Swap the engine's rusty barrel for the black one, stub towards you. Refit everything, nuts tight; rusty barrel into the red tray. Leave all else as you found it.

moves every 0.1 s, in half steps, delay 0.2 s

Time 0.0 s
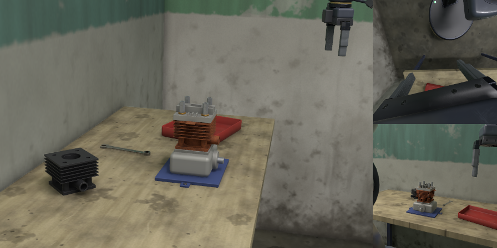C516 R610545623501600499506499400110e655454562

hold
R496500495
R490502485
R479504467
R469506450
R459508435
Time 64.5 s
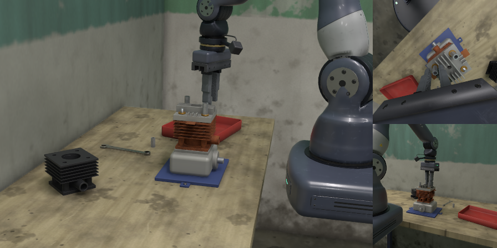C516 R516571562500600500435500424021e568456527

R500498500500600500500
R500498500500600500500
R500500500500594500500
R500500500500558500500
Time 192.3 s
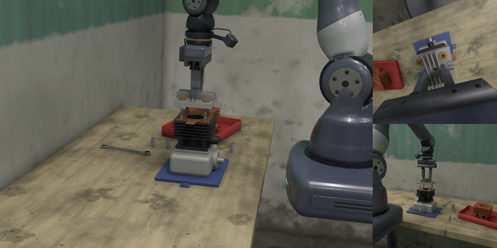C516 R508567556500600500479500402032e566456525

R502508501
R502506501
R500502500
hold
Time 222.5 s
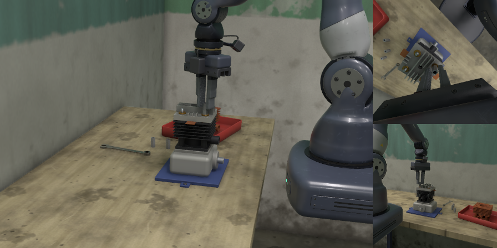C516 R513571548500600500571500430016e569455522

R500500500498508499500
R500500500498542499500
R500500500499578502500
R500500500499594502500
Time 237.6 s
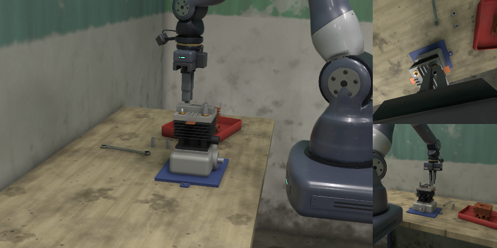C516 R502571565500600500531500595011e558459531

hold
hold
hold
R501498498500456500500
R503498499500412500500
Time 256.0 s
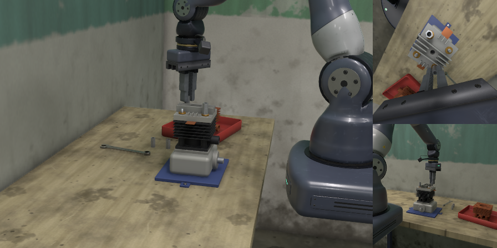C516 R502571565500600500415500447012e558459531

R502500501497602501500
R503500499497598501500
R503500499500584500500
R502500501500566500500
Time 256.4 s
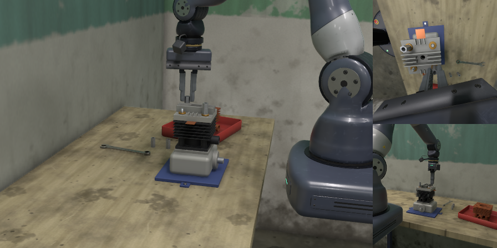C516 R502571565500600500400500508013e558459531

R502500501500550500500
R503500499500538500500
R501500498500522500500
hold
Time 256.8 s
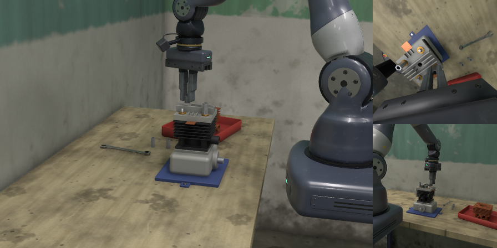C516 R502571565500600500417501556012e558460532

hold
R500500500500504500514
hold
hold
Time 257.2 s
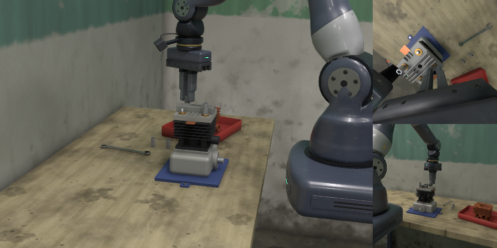C516 R502571565501600500422501563012e558460531

R503498499501500503500
hold
R502498501500500500500
hold
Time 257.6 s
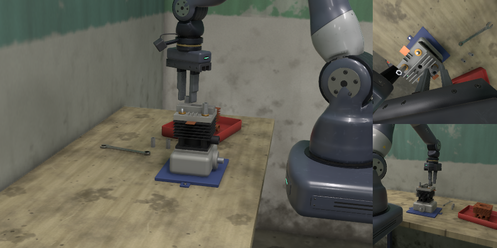C516 R502571565500600500423500564026e558459531

R500500500
hold
R500496500
R500484500
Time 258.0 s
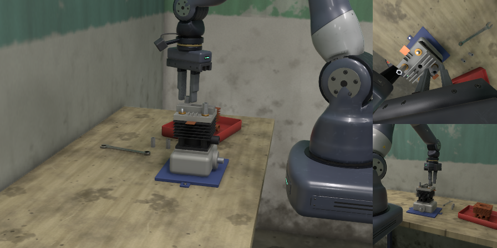C516 R502571565500600500423500564026e558459531

R499470504500498500500
R491468530500486500500
R481472560500472500500
R472484578500466500500
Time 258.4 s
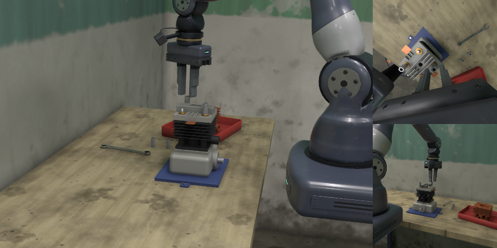C516 R502567566500600500422500562026e560459531

R468498585500466500500
R470512579500464500500
R475524568500464500500
R479538558503462499500
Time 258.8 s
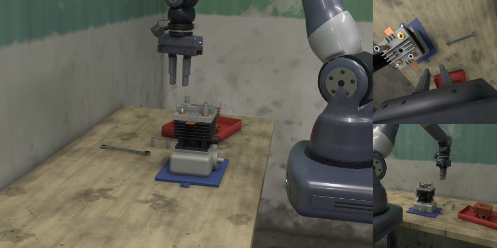C516 R495565583500600499409500541026e554463538

R482552551503462499500
R484570540502462501500
R488584531502464501500
R492594521502466501500
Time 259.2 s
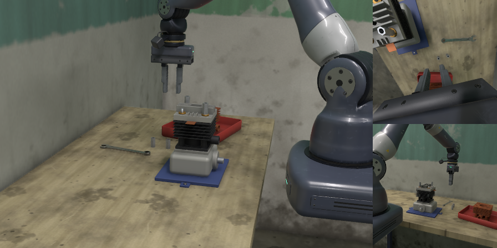C516 R490574596501600500401501513026e546470548

R496596517500468500500
R499586509500474500500
R501568503502482501500
R501546498502490501500
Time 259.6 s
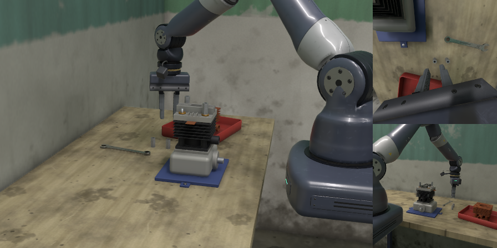C516 R489595600501600500401501488026e538481557

R501528498500490500500
R501514498500456500500
R500504500502418501500
R501502498502402501500
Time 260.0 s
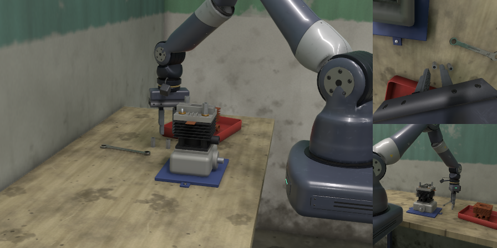C516 R489605600501600500403500475026e534487560

R501502498500398500500
R503502499501398498500
R502502501501398498500
R501504498500398500500
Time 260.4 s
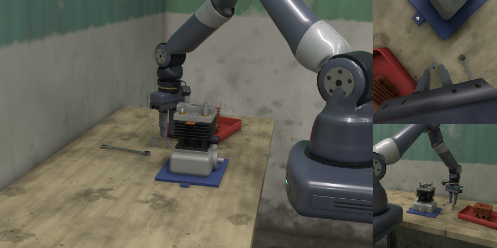C516 R488605600500600500445500416026e534487561

R501504498500398500500
R503502499501396498500
R500502500503404499500
R501502498500440500500
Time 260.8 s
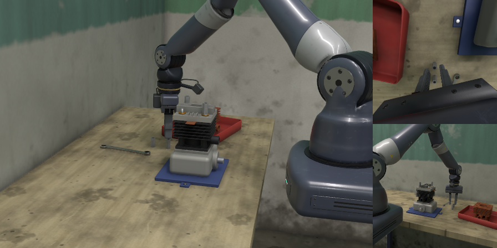C516 R488606600500600500520500402026e533488561

hold
R502498501
hold
hold
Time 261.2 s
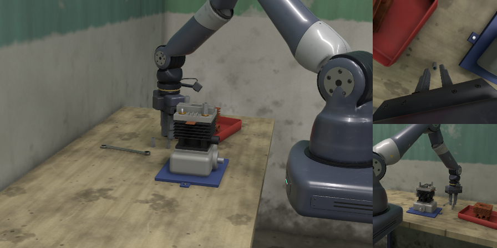C516 R488607600500600500553500415026e533488561

hold
R501510498
R503520499
R502522501
R500518500
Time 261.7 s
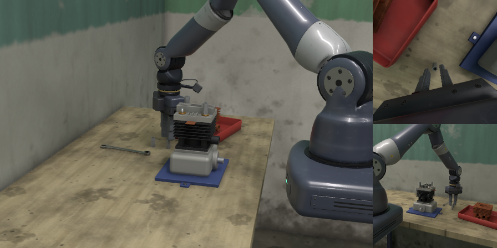C516 R489609600500600500553499415026e533489562

R501510498
hold
hold
R500498500502500501474
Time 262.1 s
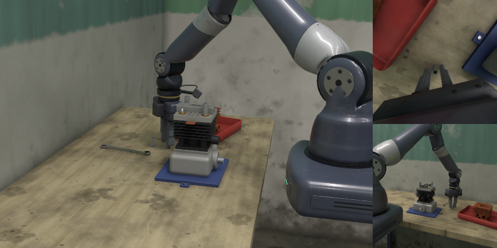C516 R489612600500600500553500415026e531491563

hold
R501498498500500500500
hold
hold
hold
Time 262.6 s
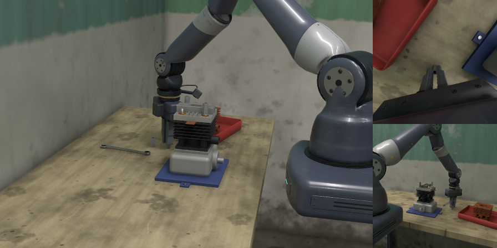C516 R488612600500600500553500415012e531491563

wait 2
R503480499
R503458499500498500500
R503432499500490500500
R502414497500480500500
R506404492500474500500
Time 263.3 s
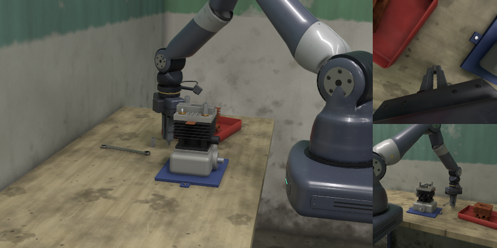C516 R489608600500600500554500416011e533489561

R508400488500470500500
R513402485500466500500
R518406478500464500500
R522416472500464500500
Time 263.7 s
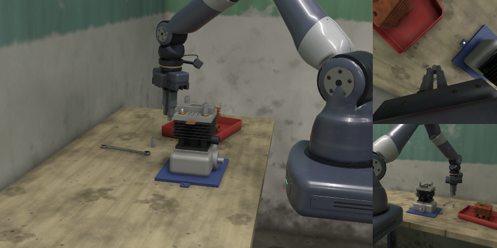C516 R489588599500600500568500427011e540478555

R526428467498466499500
R529442462499466497500
R532452457501464498500
R537464450500464500500
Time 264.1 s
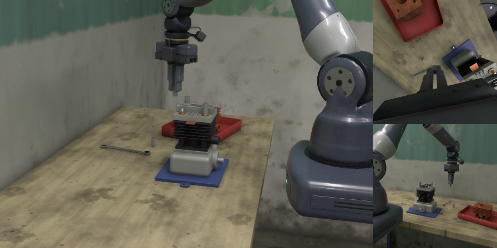C516 R494569593500600500585500448011e549468546

R540474445500466500500
R546486437500466500500
R552494429500468500500
R554500426498470499500
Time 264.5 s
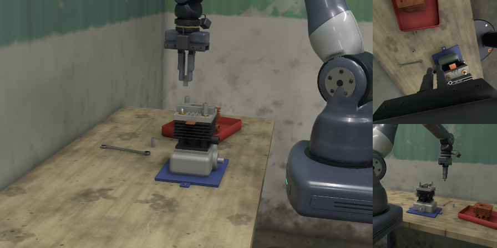C516 R501561583500600500596500472011e559461537

R551504430498472499500
R540512445500474500500
R528522463500478500500
R514524480498486499500
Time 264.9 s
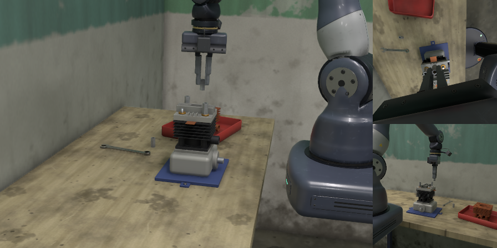C516 R513561567500600500600500496011e570455526

R503518495498488499500
R500512500500458500500
R502506501500426500500
R500502500502412501500
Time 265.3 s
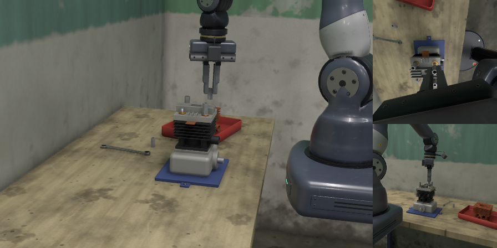C516 R516566562500600500600500509011e571455525

R499502502502416501500
R500502500500448500500
R502500501500482500500
hold
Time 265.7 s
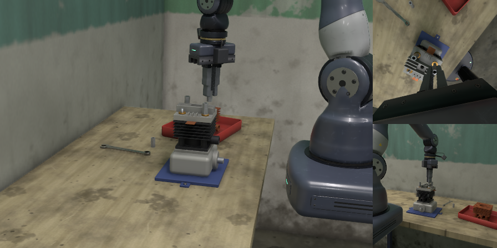C516 R516567562500600500577500563011e571455525

hold
R500504500
R501508498
R501510498
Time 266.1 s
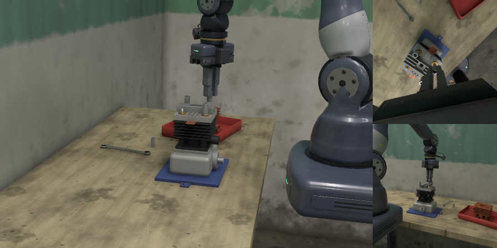C516 R516567562500600500572500569011e571455525

R500512500
R500512500
R500510500
hold
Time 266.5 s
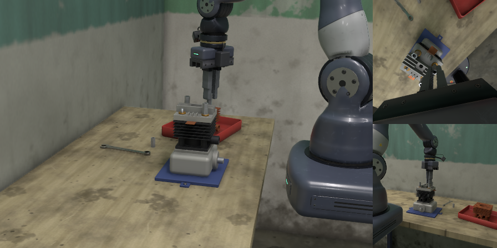C516 R516569562500600500572500569011e569456526

R502502501
hold
hold
R501500503500542500500
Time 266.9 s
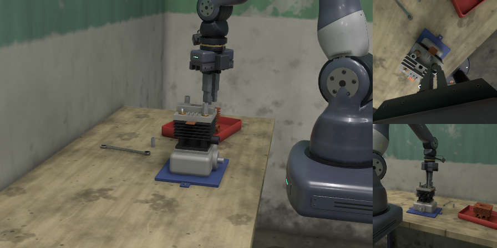C516 R516571562500600500572500569011e568456527

R501500503500586500500
R501500503500602500500
R501500503499604502500
R501500503499602502500
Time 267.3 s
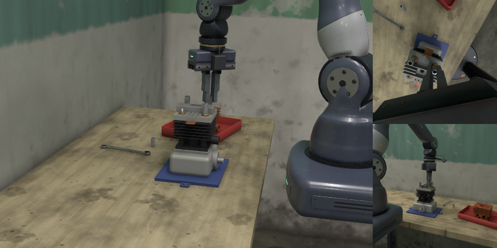C516 R516571562500600500597500525011e568456527

R503500502499604502500
R503500502499606502500
R503500502499606502500
R503500502499604502500
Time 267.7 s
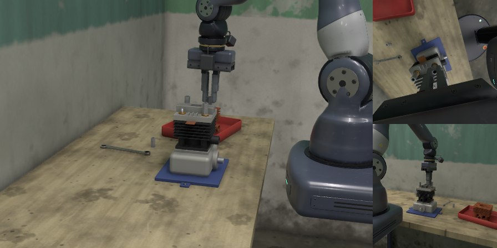C516 R516571562500600500591500460011e568456527

R503500502499604502500
R503500502499606502500
R504500501499604502500
R504500501499604502500
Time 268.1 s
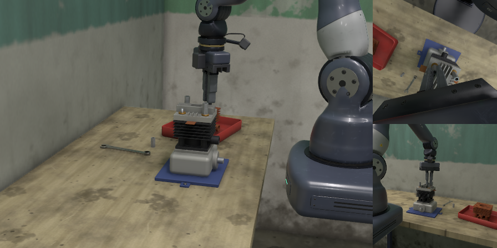C516 R516571562500600500536500407011e568456527

R504500501499604502500
R504500501499604502500
R504500501499606502500
R506500499499606502500
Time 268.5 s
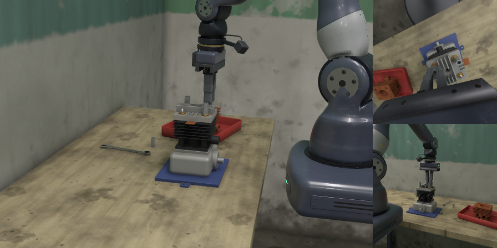C516 R516571562500600500460500408011e568456527

R504500498499604502500
R504500498497604501500
R504500498497604501500
R504500498499606502500
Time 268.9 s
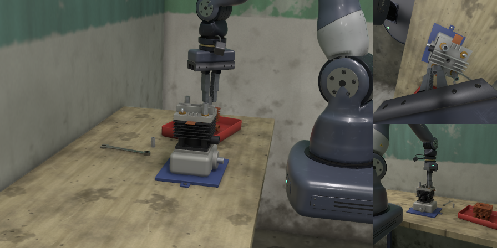C516 R516571562500600501407500463011e568456527

R501500498499604502500
R501498498499604502500
R501498498499604502500
R501498498498604503500
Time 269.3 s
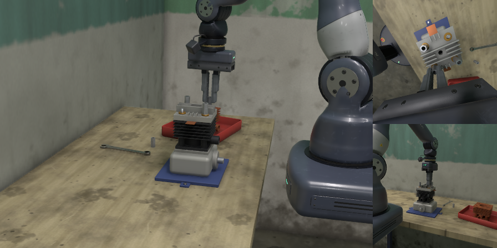C516 R516571562501600501408500539011e568456527

R501498498498604503500
R500498500499602502500
R500498500499602502500
R500498500499602502500
